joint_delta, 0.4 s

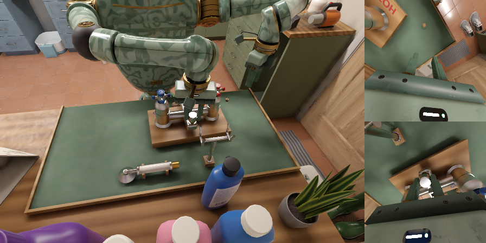R joints 107 -9 -90 60 -120 113 43, 512 95 1006, 0 0 -100, -19 -98 0, 29. L joints 142 71 -122 122 -111 111 -132, 399 338 1033, 0 0 -100, -60 80 0, 34. Torso joints 280. Base. Camera 892 -19 1440, -63 13 -76, 17 98 3

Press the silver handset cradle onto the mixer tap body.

R463500557502413549978471 L498500499500500497502500 T501 B500500500
